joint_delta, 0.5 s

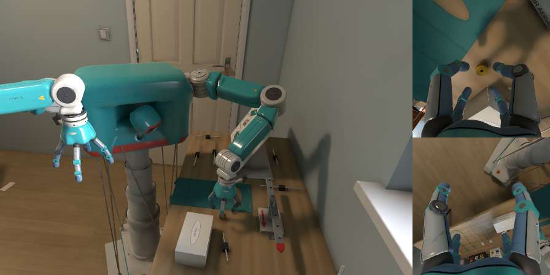R joints 90 65 -61 126 110 -96 4, 338 -199 331, -1 0 -100, 20 98 0, 126, tips 0 -73 123, 72 0 123, 0 72 123, -72 0 123. L joints 79 57 -103 112 -101 58 129, 390 244 55, -1 0 -100, 56 83 0, 58, tips 0 36 123, 36 0 123, 0 -36 123, -36 0 123. Torso joints 458. Base. Camera 1049 -148 780, -79 37 -49, 39 92 5

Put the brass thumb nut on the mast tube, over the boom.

L488490497489488493504490t500495500i495500500m500505500r505500500 B500500500
